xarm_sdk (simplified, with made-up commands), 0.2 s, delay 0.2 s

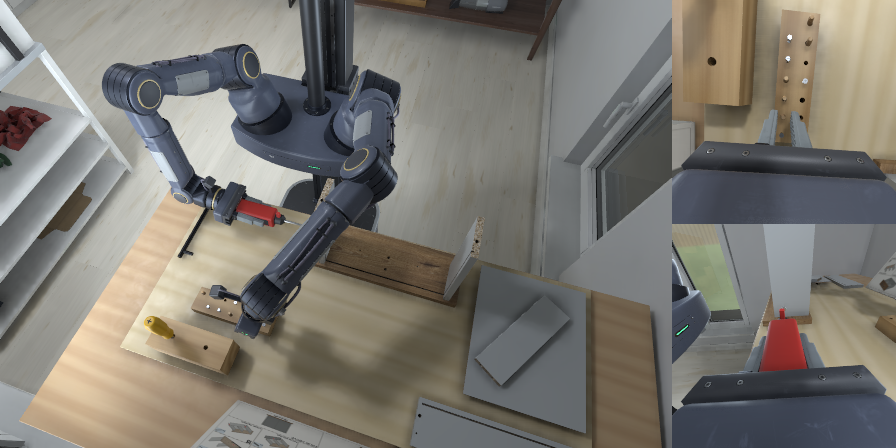R 385 -15 75, -1 98 -17, 100 1 2, 42. L 660 69 76, 0 -34 -94, -100 0 0, 18. Base. Camera 861 362 988, -48 -17 -86, -31 95 -2
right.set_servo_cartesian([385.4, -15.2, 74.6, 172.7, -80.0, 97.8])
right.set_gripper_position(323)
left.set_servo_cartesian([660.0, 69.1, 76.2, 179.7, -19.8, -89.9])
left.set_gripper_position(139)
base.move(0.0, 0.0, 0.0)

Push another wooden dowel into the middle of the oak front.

right.set_servo_cartesian([385.0, -15.6, 75.0, 172.6, -80.0, 97.9])
right.set_gripper_position(247)
left.set_servo_cartesian([660.6, 68.1, 66.4, 179.8, -19.8, -89.9])
base.move(0.0, 0.1, 0.0)
